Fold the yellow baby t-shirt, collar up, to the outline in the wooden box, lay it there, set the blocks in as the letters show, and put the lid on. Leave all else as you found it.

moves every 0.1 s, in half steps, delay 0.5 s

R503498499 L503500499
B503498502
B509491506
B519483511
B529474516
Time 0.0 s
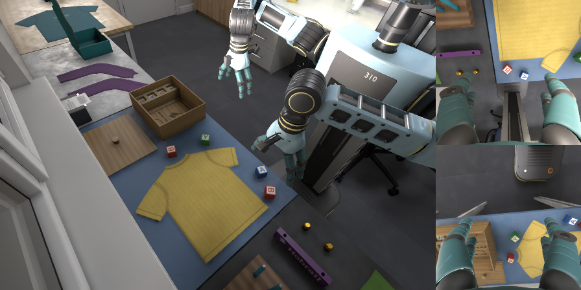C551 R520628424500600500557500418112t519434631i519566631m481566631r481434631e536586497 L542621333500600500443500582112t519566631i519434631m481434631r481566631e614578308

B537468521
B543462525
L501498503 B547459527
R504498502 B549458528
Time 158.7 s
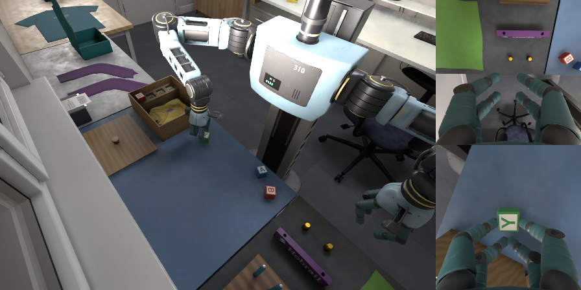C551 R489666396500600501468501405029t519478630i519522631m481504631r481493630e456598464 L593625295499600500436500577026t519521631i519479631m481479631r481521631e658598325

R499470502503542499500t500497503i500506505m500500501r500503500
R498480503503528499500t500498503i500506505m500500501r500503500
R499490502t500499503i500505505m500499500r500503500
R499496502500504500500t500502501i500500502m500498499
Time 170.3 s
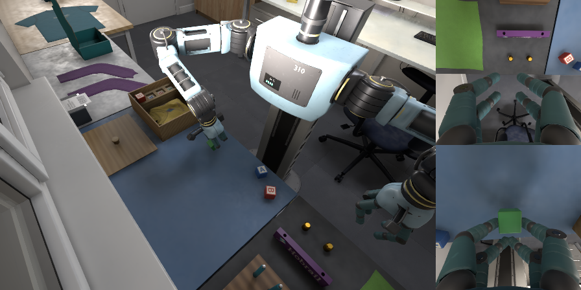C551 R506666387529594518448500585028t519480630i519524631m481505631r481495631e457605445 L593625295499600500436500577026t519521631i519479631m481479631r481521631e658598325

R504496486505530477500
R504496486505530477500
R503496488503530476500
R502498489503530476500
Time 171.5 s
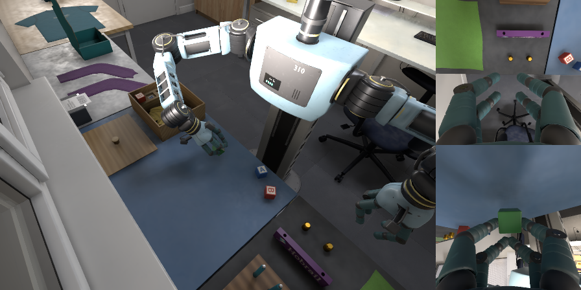C551 R509664379570571501498500600028t519480630i519524631m481505631r481495631e457613453 L593625295499600500436500577026t519521631i519479631m481479631r481521631e658598325

R500512500497518486500
R499514502497516489500
R499516502497514489500
R499514502498510492500
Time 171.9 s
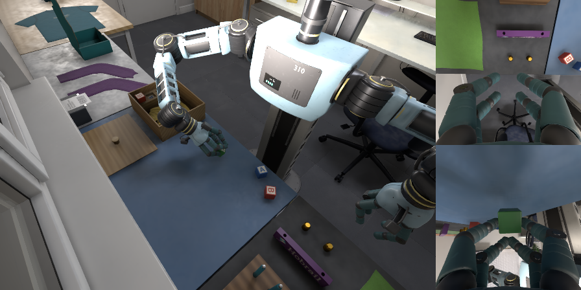C551 R509664377578562491512500599028t519480631i519524631m481505631r481495631e458615457 L593625295499600500436500577026t519521631i519479631m481479631r481521631e658598325

R499514502499506494500
R501512503
R501510503
hold
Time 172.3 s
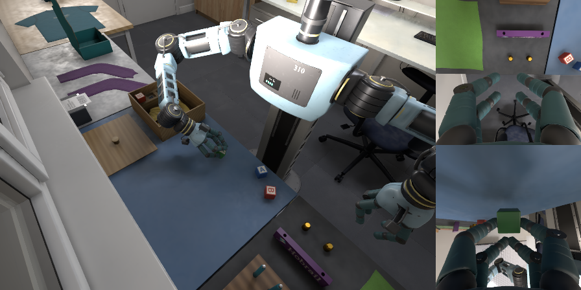C551 R509666376581556481522500597028t519479631i519523630m481505631r481495631e458617461 L593625295499600500436500577026t519521631i519479631m481479631r481521631e658598325

hold
hold
hold
R501502503
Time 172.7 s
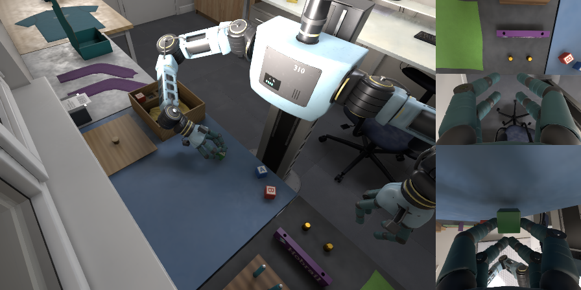C551 R509668376582553478526500597028t519479631i519523630m481505631r481495631e459619462 L593625295499600500436500577026t519521631i519479631m481479631r481521631e658598325

hold
R501504503
hold
R500502500
hold
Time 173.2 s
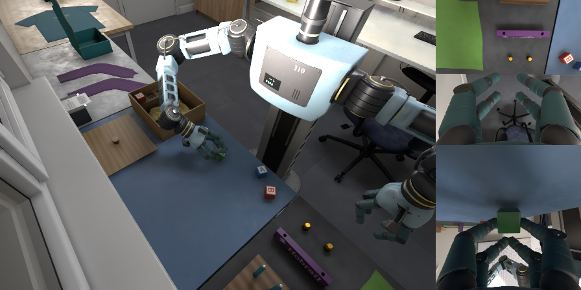C551 R509669376582553478526500597028t519479631i519523630m481505631r481495631e459619462 L593625295499600500436500577026t519521631i519479631m481479631r481521631e658598325

hold
R501500503
hold
hold
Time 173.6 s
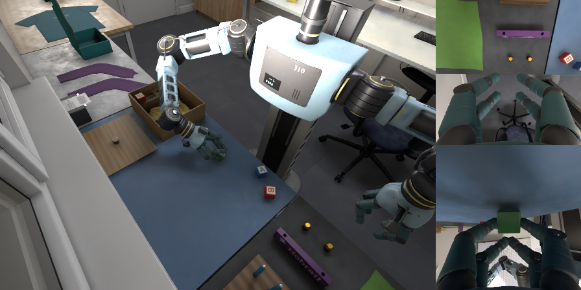C551 R509670377582553478526500597028t519479631i519523630m481505631r481495631e459619462 L593625295499600500436500577026t519521631i519479631m481479631r481521631e658598325

Rt500508498i500488496m500488494r500512494
Rt500501500i500501500m500501500r500501500
Rt500498500i500502500m500502500r500498500
Rt500496500i500504500m500504500r500496500
Rt500489500i500510501m500515500r500484500
Rt500481499i500519500m500527500r500472500
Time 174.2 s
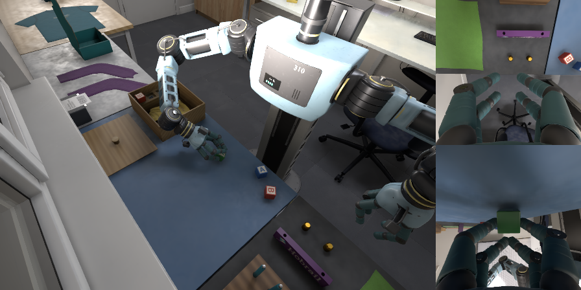C551 R509670376582553478526500597028t519479631i519523630m481505631r481495631e459619462 L593625295499600500436500577026t519521631i519479631m481479631r481521631e658598325

Rt500488500i500513501m500525500
Rt500496500i500505500
Rt500502500i500497500r500492499
hold
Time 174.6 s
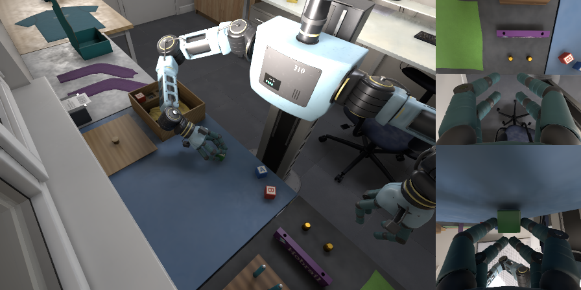C551 R509670377582553478526500597035t519476631i519527630m481509631r481492631e459619462 L593625295499600500436500577026t519521631i519479631m481479631r481521631e658598325

hold
hold
R502496501500500504500
R502494501502500508500
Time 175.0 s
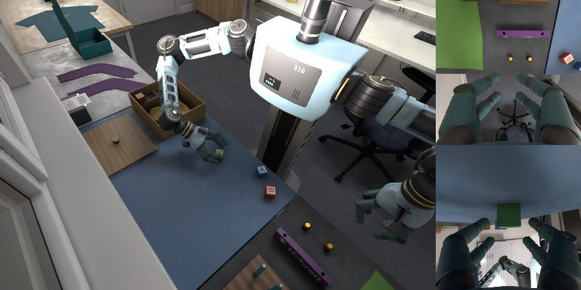C551 R509670376582553478526500597060t519463631i519539631m481535631r481466631e459619462 L593625295499600500436500577026t519521631i519479631m481479631r481521631e658598325

R502488501503500511500
R503486502503500514500
R503482502503500514500e493474496
R503480502504500517500e494476494
R503476502504494517500e493474484
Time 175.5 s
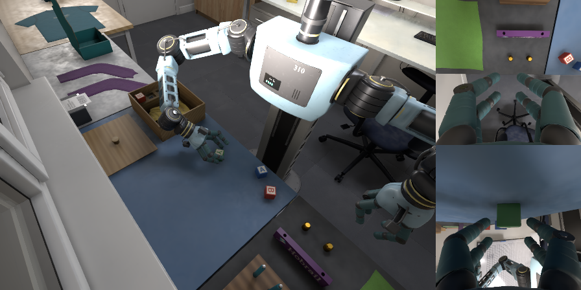C551 R509670376581554478526500597057t519464631i519537631m481536631r481464631e459618462 L593625295499600500436500577026t519521631i519479631m481479631r481521631e658598325

R503476502504486517500
R503476502504480517500
R503476502504476519500
R503480502503474521500
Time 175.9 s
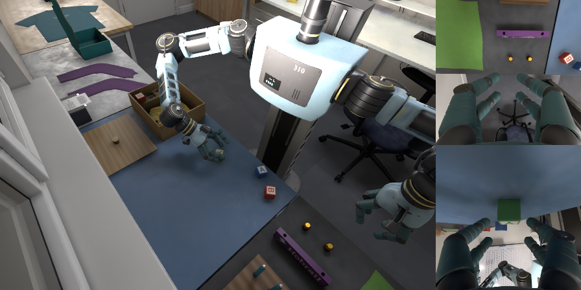C551 R509667376577561479526500597057t519464631i519537631m481536631r481464631e458615462 L593625295499600500436500577026t519521631i519479631m481479631r481521631e658598325

R503482502503474521500
R505486503501472522500
R505490503501470522500
R505494503498468522500
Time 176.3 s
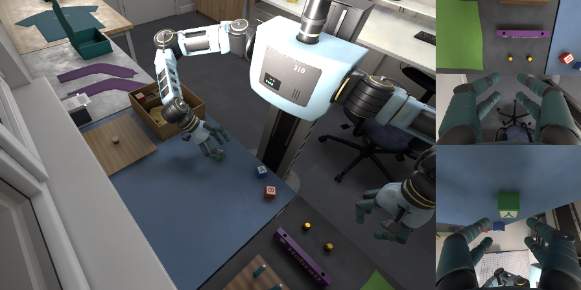C551 R509664377572568487519500598057t519464631i519537631m481536631r481464631e457611457 L593625295499600500436500577026t519521631i519479631m481479631r481521631e658598325

R505498503498466522500
R504500505498466522500
R504500505497464524500
R505500508495464523500
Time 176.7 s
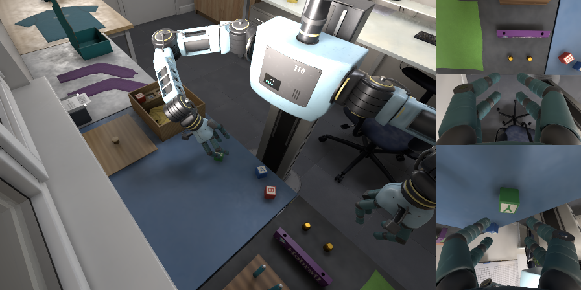C551 R510661377565576497505500600057t519464631i519537631m481536631r481464631e457609452 L593625295499600500436500577026t519521631i519479631m481479631r481521631e658598325

R505500508493464522500
R503500507492462521500
R503502507492462521500
R503502507489462521500
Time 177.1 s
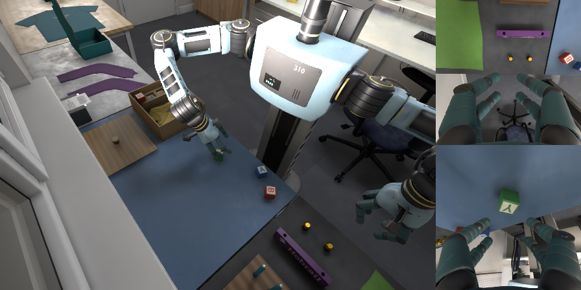C551 R510661378552585509483500599057t519464631i519537631m481536631r481464631e457606444 L593625295499600500436500577026t519521631i519479631m481479631r481521631e658598325

R502502508489462521500
R500502507488462519500
R499502509487460518500
R499504509488462516500
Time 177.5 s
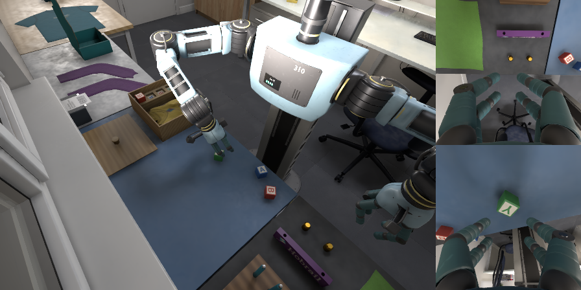C551 R511661378540590515465500594057t519464631i519537631m481536631r481464631e458604440 L593625295499600500436500577026t519521631i519479631m481479631r481521631e658598325

R499504509486462515500
R499504509487464513500
R499504509485464512500
R499504509485464512500e500488500
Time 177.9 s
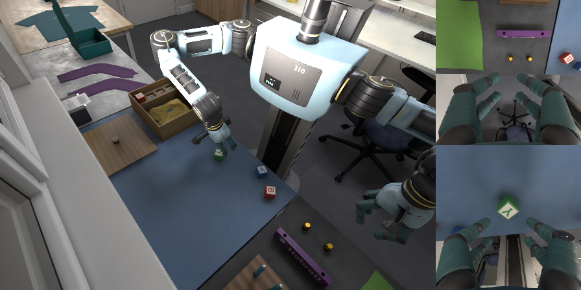C551 R511662379523596517442500582057t519464631i519537631m481536631r481464631e459602436 L593625295499600500436500577026t519521631i519479631m481479631r481521631e658598325

R499504506486466510500
R497504505487468509500
R496504507486468508500
R496504507487470506500
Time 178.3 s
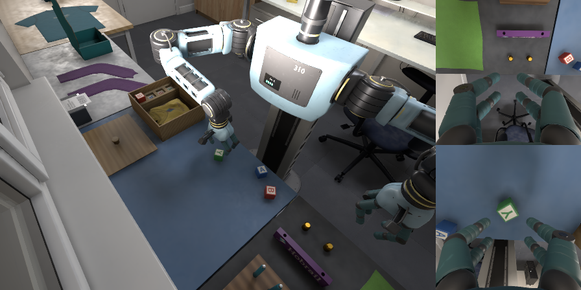C551 R510663380513598513427500569057t519464631i519537631m481536631r481464631e459601435 L593625295499600500436500577026t519521631i519479631m481479631r481521631e658598325

R497504508488472504500
R497504505493474503500
R495504504496474502500
R496504502499476502500
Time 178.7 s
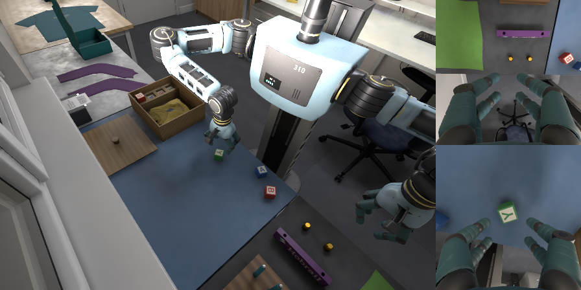C551 R510664381504600507415500552057t519464631i519537631m481536631r481464631e459599435 L593625295499600500436500577026t519521631i519479631m481479631r481521631e658597325

R498504503500478500500
R498502503
hold
hold
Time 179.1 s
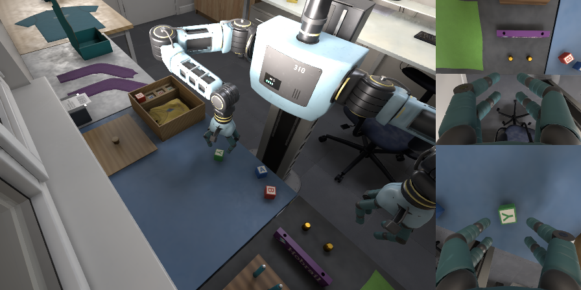C551 R509664381500600501407500537057t519464631i519537631m481536631r481464631e458599438 L593625295499600500436500577026t519521631i519479631m481479631r481521631e658597325

hold
R501502503
R501506503
R501510503
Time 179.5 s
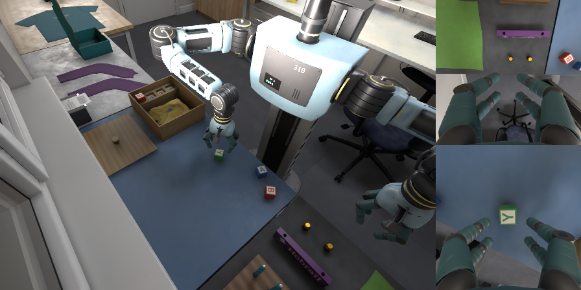C551 R508665382500600501403500524057t519464631i519537631m481536631r481464631e458599438 L593625295499600500436500577026t519521631i519479631m481479631r481521631e658597325

R500514504498498499500
R500518504
R500520504
R501520503
R501520503
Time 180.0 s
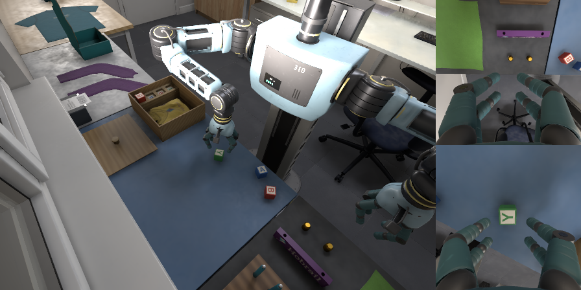C551 R508666382500600501403500524057t519464631i519537631m481536631r481464631e458600438 L593625295499600500436500577026t519521631i519479631m481479631r481521631e658597325

R500518504499498502500
R498518503
R500514504
R501512503500500500500
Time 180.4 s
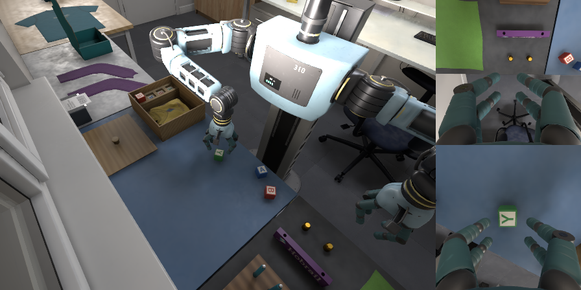C551 R508669382500600500403500523057t519464631i519537631m481536631r481464631e458601438 L593625295499600500436500577026t519521631i519479631m481479631r481521631e658597325

hold
hold
R499500502
hold
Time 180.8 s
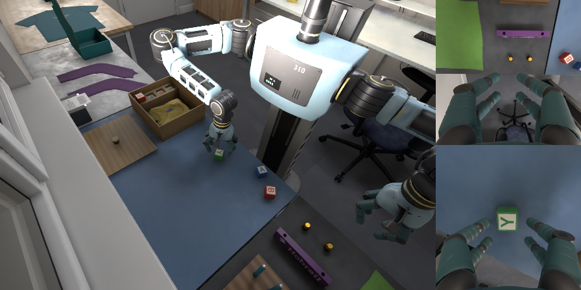C551 R508672382500600500403500522057t519464631i519537631m481536631r481464631e458603438 L593625295499600500436500577026t519521631i519479631m481479631r481521631e658597325

hold
Rt500505500i500495500m500495500r500505500
hold
Rt500505500i500495500m500495500r500505500
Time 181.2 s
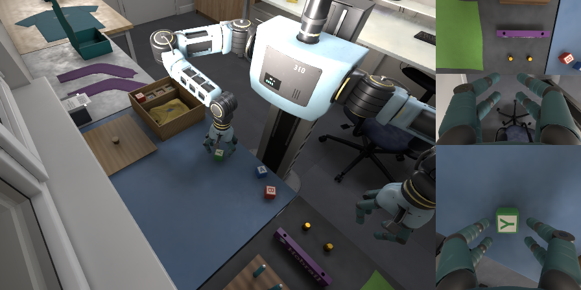C551 R508673382500600500403500522057t519464631i519537631m481536631r481464631e458603438 L593625295499600500436500577026t519521631i519479631m481479631r481521631e658597325

Rt500505500i500495500m500495500r500505500
Rt500505500i500495500m500495500r500505500
Rt500505500i500495500m500495500r500505500
Rt500505500i500495500m500495500r500505500
Rt500505500i500495500m500495500r500505500
Rt500505500i500495500m500495500r500505500
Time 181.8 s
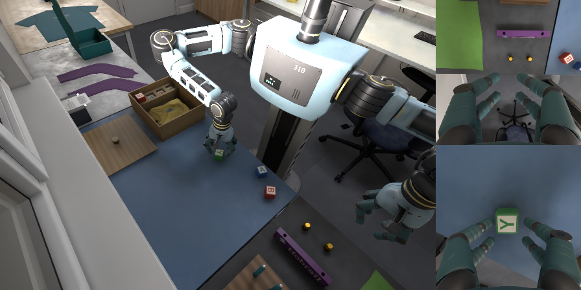C551 R508673382500600500403500523047t519469631i519532631m481532631r481468631e458603438 L593625295499600500436500577026t519521631i519479631m481479631r481521631e658597325

Rt500505500i500495500m500495500r500505500
Rt500500499i500499500m500495500r500505500
Rm500495500r500504500
Rm500495500r500504501
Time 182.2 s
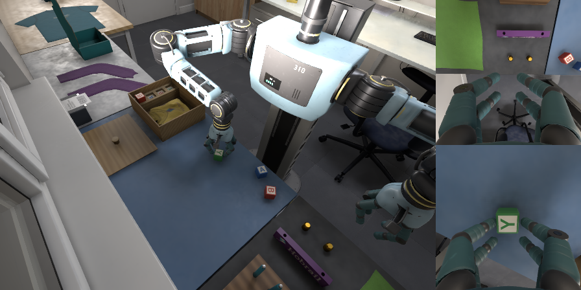C551 R508673382500600500403500523034t519476631i519526631m481525631r481475631e458603438 L593625295499600500436500577026t519521631i519479631m481479631r481521631e658597325

Rm500495499r500504500
Rt500499501m500495500r500505500
Rm500495500r500506500
Rm500496500r500505500
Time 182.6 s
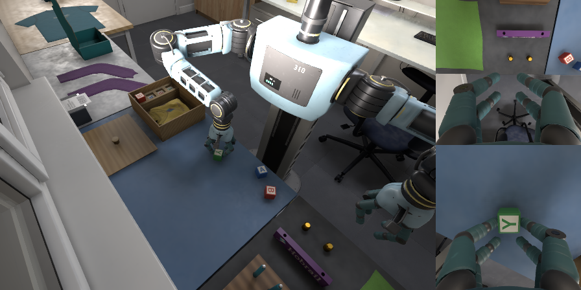C551 R508673382500600500403500523032t519477631i519525632m481520631r481480631e458603438 L593625295499600500436500577026t519521631i519479631m481479631r481521631e658597325

Rm500495500r500505500
Rm500495500r500505500
Rm500495500r500505500
Rm500495500r500505500
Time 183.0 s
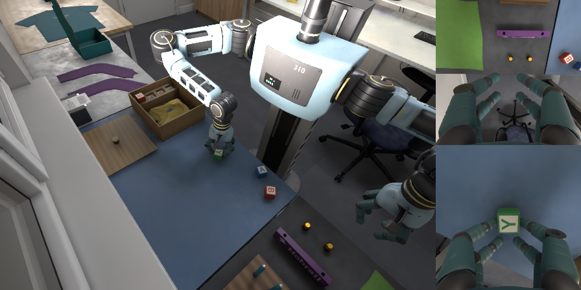C551 R508673382500600500403500523033t519475631i519525631m481514631r481485631e458603438 L593625295499600500436500577026t519521631i519479631m481479631r481521631e658597325

Rt500502500i500499500m500497500
Rt500508498i500489497m500492496r500508496
Rt500514496i500480494m500484491r500516491
Rt500517494i500475490m500479487r500521487
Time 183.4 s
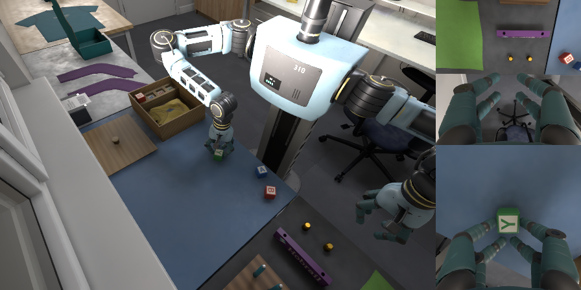C551 R508673382500600500403500523033t519475632i519525631m481509631r481491631e458603438 L593625295499600500436500577026t519521631i519479631m481479631r481521631e658597325

Rm500480488r500520488
hold
Rt500515495
hold
hold
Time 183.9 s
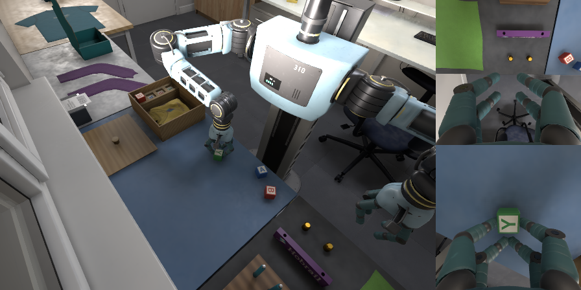C551 R508673382500600500403500523029t519478631i519523631m481505630r481494630e458603438 L593625295499600500436500577026t519521631i519479631m481479631r481521631e658597325

R501498503
R501496503
R501494503
R499492502
R499492502
R499492502
R501490503
R501488503
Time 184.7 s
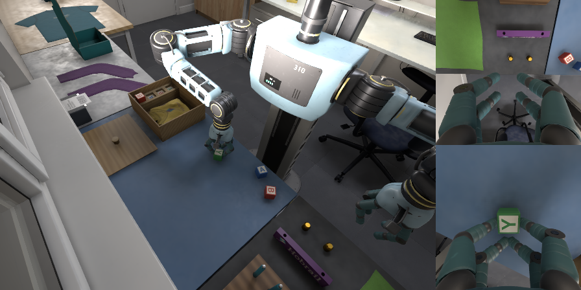C551 R508673382500600500403500523028t519478631i519523631m481505630r481495630e458603438 L593625295499600500436500577026t519521631i519479631m481479631r481521631e658597325

R501486503500502500500
R499486502500506500500
R499484502501512498500
R499484502501516498500
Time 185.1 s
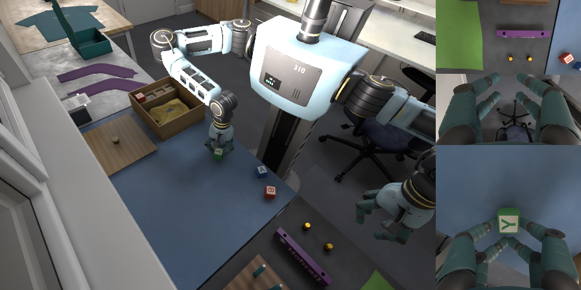C551 R508672382500600500403500523028t519478631i519523631m481505630r481495630e458602438 L593625295499600500436500577026t519521631i519479631m481479631r481521631e658597325

R499482502501520498500
R499480502501524498500
R499478502503530499500
R499476502503534499500
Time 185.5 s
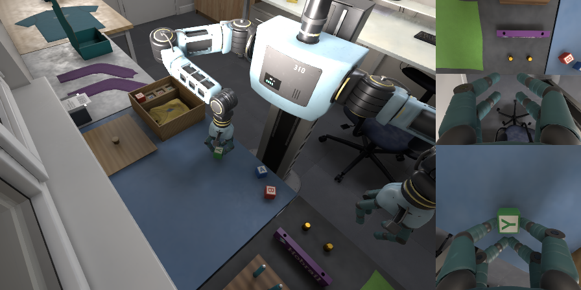C551 R508670382500600500403500525028t519478631i519523631m481505630r481495630e458602438 L593625295499600500436500577026t519521631i519479631m481479631r481521631e658597325

R497476501504536498500e500484500 Le498502499
R494472501504536498500
R489468507504538498500
R481464512503538499500
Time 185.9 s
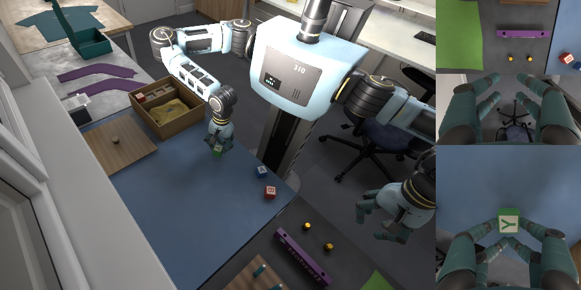C551 R508666382501600501408501538028t519478631i519523631m481505630r481495630e458600439 L593625295499600500436500577026t519521631i519479631m481479631r481521631e658597325

R471460520503538499500
R464458524503536499500
R456456529504536498500
R452458536506536499500
